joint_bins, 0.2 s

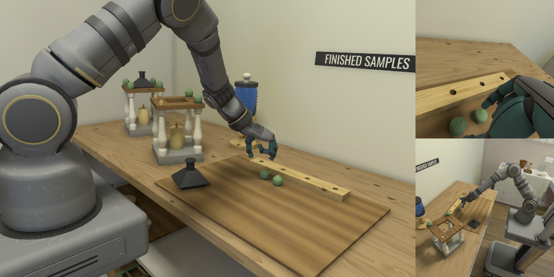R joints 19 43 35 101 89 -45 -40, 591 14 905, 29 17 -94, 51 -86 0, 28, tips 13 11 104, 13 67 105, 5 36 62. Torso joints 578. Base. Camera -38 -480 1199, 63 72 -30, 76 -65 2

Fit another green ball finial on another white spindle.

128 130 127 127 126 129 129 88 128 128 128 128 128 128 128 128 128 128 128 128 128
